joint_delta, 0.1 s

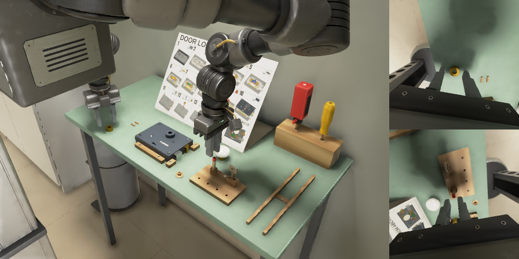R joints 75 29 -117 113 -62 -25 81, 381 -206 96, 0 1 -100, -100 1 0, 18. L joints 63 32 -117 113 -59 -37 57, 316 221 36, 0 0 -100, 94 -34 0, 41. Torso joints 923. Base. Camera -173 -649 659, 60 56 -57, 68 -74 0

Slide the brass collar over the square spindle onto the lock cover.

R498512499502504498488500 L500501500500501500499500 B500500500
